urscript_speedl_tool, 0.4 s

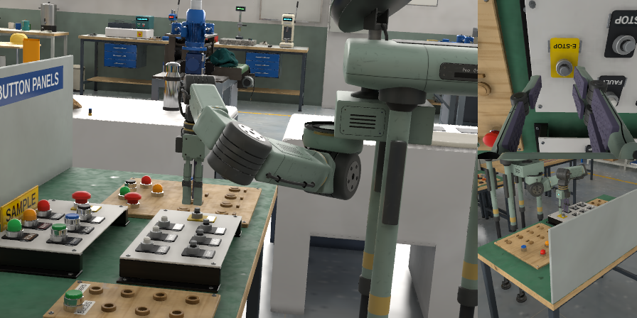R -80 440 1688, 0 100 1, -12 1 -99, 43. Base. Camera 532, 1 20 98, 100 -6 0

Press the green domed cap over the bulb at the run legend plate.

speedl(in_tool([-0.142, -0.146, -0.005, 0.00, 0.00, 0.00]), a=5)
rq_move(163)
set_base([0.000, 0.000, 0.000])
